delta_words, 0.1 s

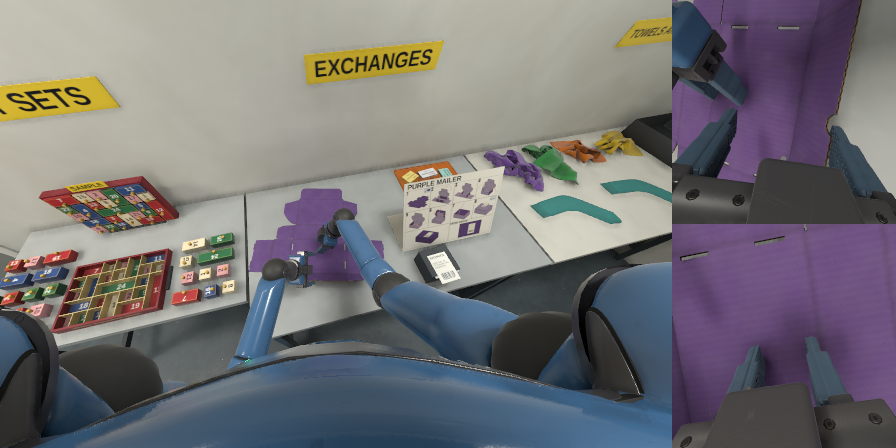R -67 853 453, -42 91 0, -1 -1 100, 45. L -95 798 325, 35 86 39, -1 41 -91, 94. Base. Camera 873, 0 83 55, 100 0 0

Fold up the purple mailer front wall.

R left 1 down 14 near 5 tipnear 1 open 1 L up 16 away 34 tipaway 0 B500500500
